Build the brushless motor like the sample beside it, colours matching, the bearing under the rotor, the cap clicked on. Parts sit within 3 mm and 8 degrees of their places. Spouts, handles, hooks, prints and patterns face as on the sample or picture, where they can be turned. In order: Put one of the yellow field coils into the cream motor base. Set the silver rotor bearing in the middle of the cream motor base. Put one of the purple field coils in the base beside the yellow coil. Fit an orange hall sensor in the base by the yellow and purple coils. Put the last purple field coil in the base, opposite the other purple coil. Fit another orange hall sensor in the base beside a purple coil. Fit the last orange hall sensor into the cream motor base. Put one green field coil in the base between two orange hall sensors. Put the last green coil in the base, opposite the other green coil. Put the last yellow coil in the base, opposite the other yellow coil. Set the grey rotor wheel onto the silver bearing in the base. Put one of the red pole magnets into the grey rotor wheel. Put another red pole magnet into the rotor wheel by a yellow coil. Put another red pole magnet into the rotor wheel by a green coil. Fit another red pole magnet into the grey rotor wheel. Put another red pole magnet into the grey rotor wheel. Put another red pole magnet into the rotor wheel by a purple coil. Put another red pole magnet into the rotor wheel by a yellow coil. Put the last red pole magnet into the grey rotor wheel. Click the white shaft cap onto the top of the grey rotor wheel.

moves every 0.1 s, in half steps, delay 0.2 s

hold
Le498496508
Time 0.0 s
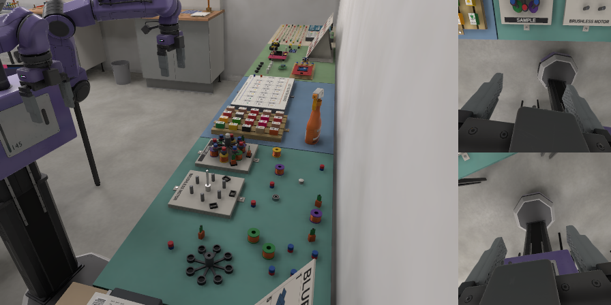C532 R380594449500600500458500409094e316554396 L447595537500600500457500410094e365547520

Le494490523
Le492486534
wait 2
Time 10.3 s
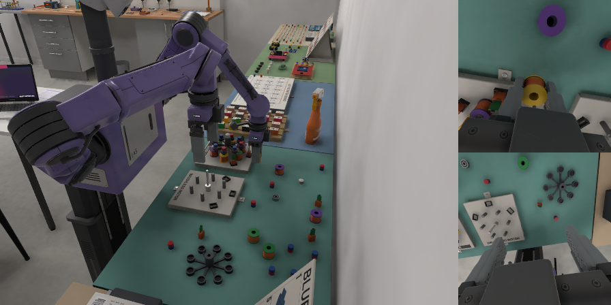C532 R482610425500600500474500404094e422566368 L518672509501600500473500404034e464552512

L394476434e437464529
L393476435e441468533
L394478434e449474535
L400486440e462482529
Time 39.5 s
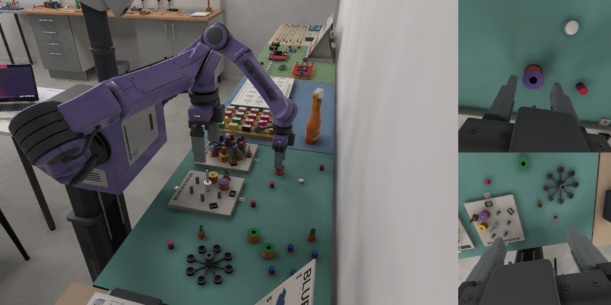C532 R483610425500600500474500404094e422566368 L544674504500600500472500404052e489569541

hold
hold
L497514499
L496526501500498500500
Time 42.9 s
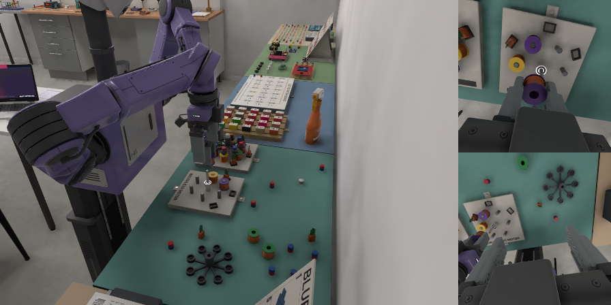C532 R482610425500600500474500404094e422566368 L475651474501600500473501404035e454543536

L447588476e539524430
L473584485
L487564495
L494536499
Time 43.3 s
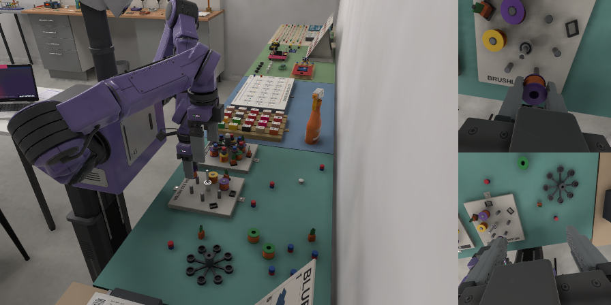C532 R482610425500600500474500404094e422565368 L465662470501600501474501404035e460546529

hold
hold
hold
hold
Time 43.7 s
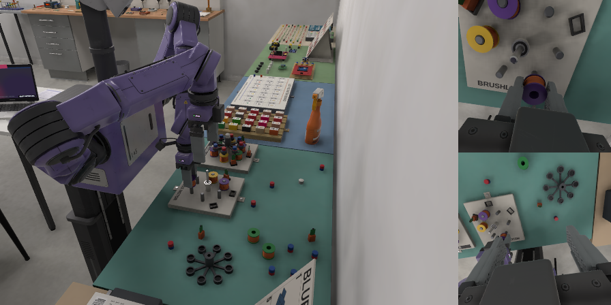C532 R482610425500600500474500404094e422565368 L464668469500600500473500404035e461548522

L502502499
L502506499
L501508502
L501512502
L500518500
L500524500
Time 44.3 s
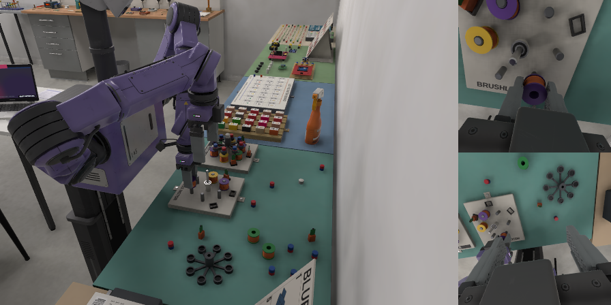C532 R482610425500600500474500404094e422566368 L464669469500600500473500404035e461548521

L500530500
L498532501
L498532501
L500526500
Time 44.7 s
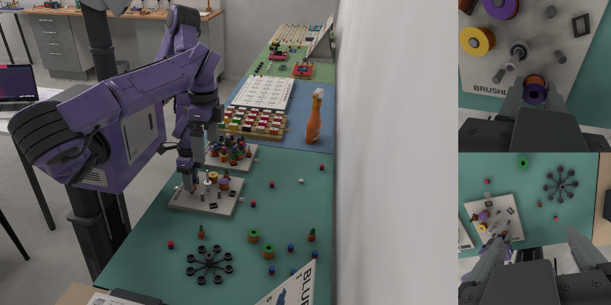C532 R482610425500600500474500404094e422566368 L464674469500600500473500404035e462550516

L500518500
hold
hold
hold
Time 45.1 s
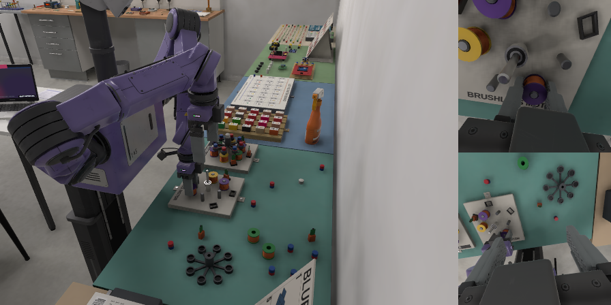C532 R482610425500600500474500404094e422565368 L464677469500600500473500404035e462551513

L500502500
L500500500500500500510
L500500500500500500509
hold
hold
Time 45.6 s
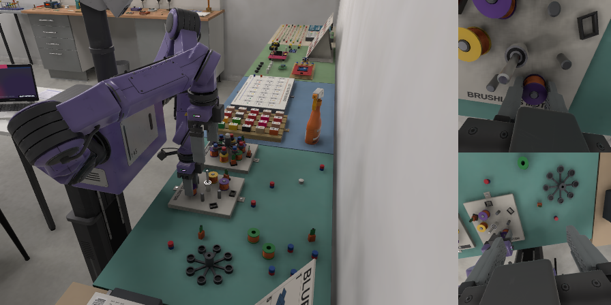C532 R482610425500600500474500404094e422566368 L464677469500600500473500404045e462551513

R498502501500500500460 L500496500
R497512499500502500460 L500476500
R496530498500504500460 L500452500
R492558496500506500473 L500422500e497476573
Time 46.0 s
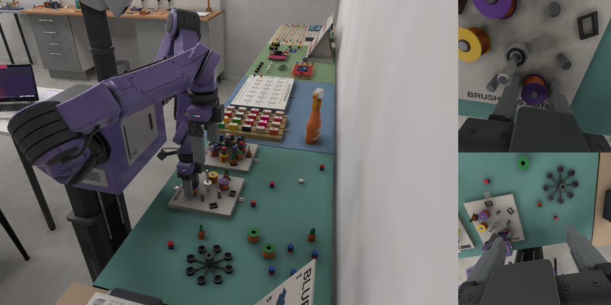C532 R482610425500600500473500404061e422566368 L464676469500600500473500404044e462550514

R487586495500510500500 L504406502e493476589
R484608491500512500500 L525400515e498482603
R482624491501514502500 L554406529e514496612
R483630490501514502500 L586430548e535514612
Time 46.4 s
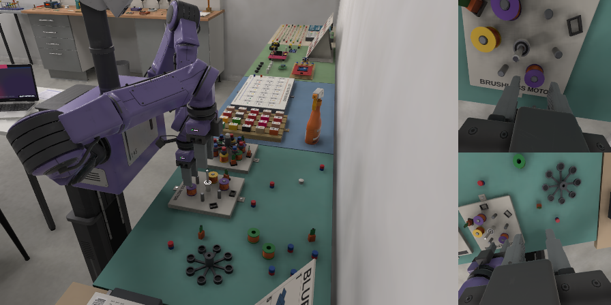C532 R480623424500600500468500405034e422570364 L465661470500600500474500404044e461546529

R484632491500514500500e512552472 L611460560e543526599
R485632493500514500500e516552477 L624484568e539530582
R487630495500514500500e519552482 L627494568e533532569
R489622495500514500500e523546487 L627496568e529532560
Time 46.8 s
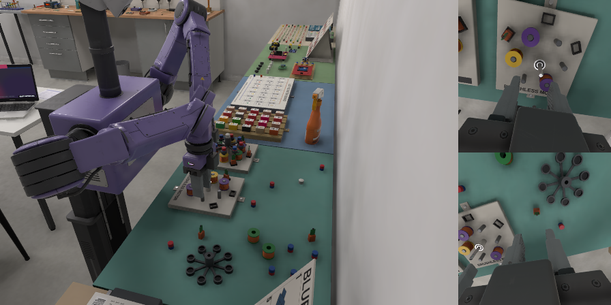C532 R478643423500600500461500408034e423577360 L479652477500600499473499404044e465548543

R492610496500514500500e524542493 L627496568e529534553
R494586499 L626498571e529534546
R497562499500506500500 L629500572e530536540
R500534500 L629500572e530538533
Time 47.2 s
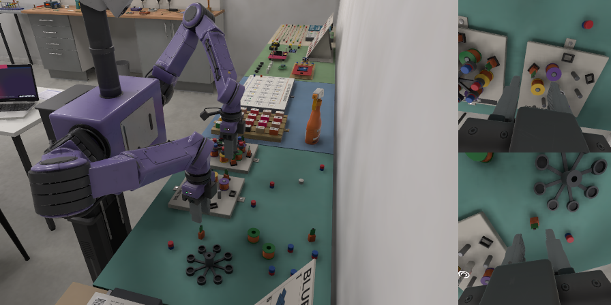C532 R476664422499600500454500411034e427585358 L501651489500600499473499404044e471554555

L628500570e530538526
L625502569
L622506569
L608514559
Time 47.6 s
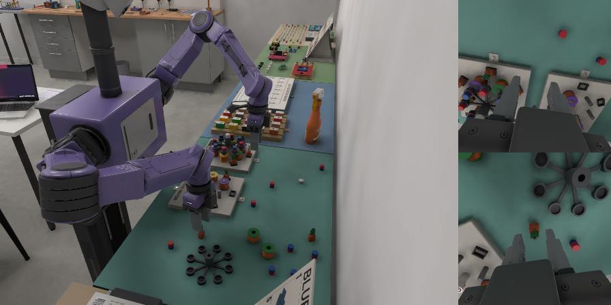C532 R476670422499600500452500412034e430588358 L523651501499600499473499404044e476561562

L589520548
L555506530
L526486514
L507478503
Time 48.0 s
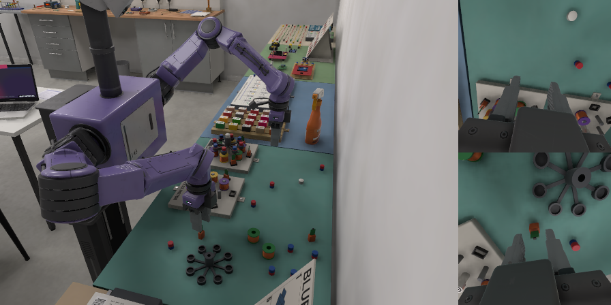C532 R476670422499600500452500412034e430588358 L541653511499600500473500404044e482568562

hold
hold
hold
hold
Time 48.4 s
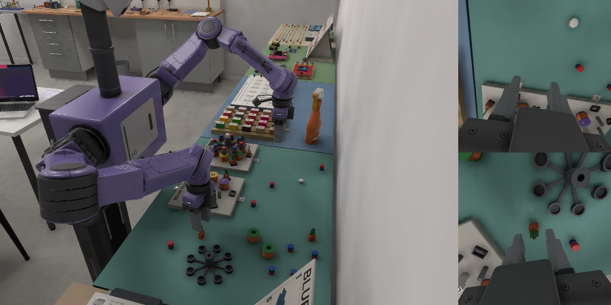C532 R476670422499600500452500412034e430588358 L542650511500600500473500404044e482567562

hold
R497510502502502499500
R498522504501502497500
R498538504
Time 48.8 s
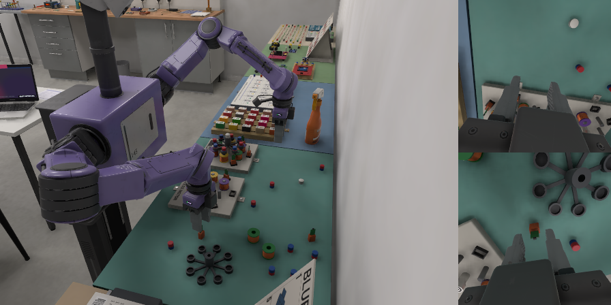C532 R476671422499600500452500412034e430588358 L542650511500600500473500404044e482567562

R498546501
R500544500
R500536500
R500522500500500500500
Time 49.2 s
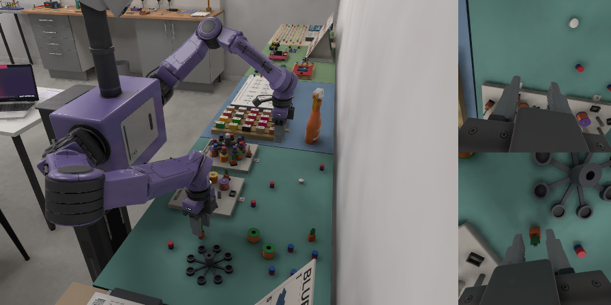C532 R476677422500600500451500413034e431590358 L542650511500600500473500404044e482567562

hold
hold
hold
R500500500500500500466
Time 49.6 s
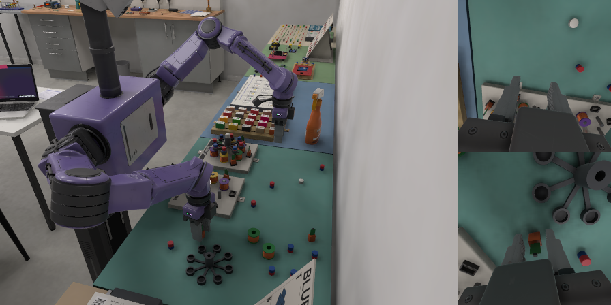C532 R476681422500600500451500413034e433592358 L542650511500600500473500404044e482567562

hold
hold
hold
R500492500
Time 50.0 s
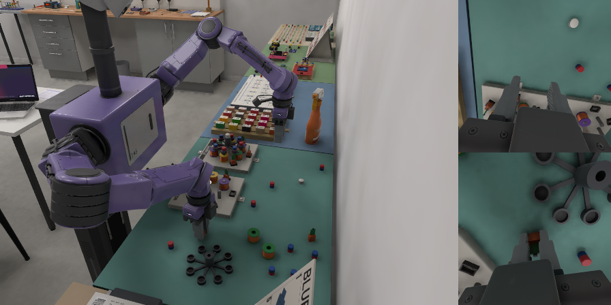C532 R476681422500600500451500413017e433592358 L542650511500600500473500404044e482567562

R499482503e496500498
R510470518500496500500
R521462541500492500500
R536460567500488500500
R548466591500486500500e575472570
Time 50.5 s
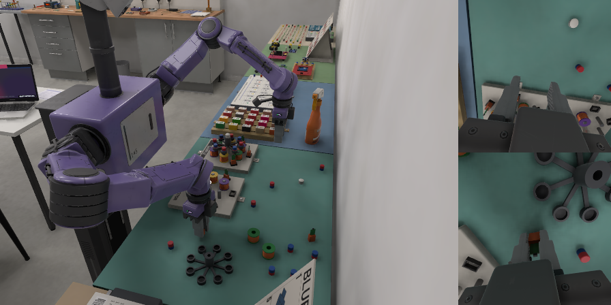C532 R476678423500600500452500412017e433591358 L542650511500600500473500404044e482567562

R555474605500486500500e583486579
R559480610502486499500 L501500502
R559484610502486499500
R559486610502484499500e570502595
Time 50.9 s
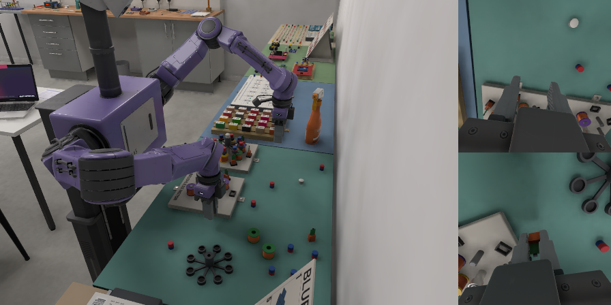C532 R485672439500600499460499409017e448586373 L542650512500600500473500404044e482567562

R555492608502484499500e563512592
R552502600502486499500e554522586
R542514578502488499500
R527522550502492499500
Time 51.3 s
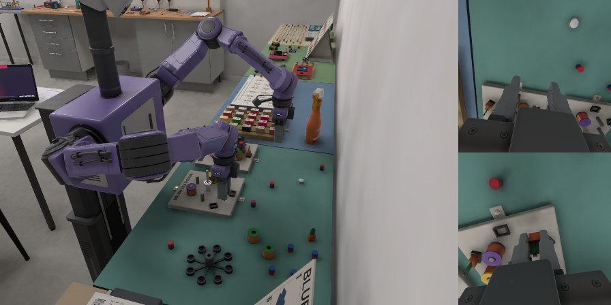C532 R495670458500600500468500405017e460587390 L542650511500600500473500404044e482567562

R514522524
hold
R501506502500498500500
hold
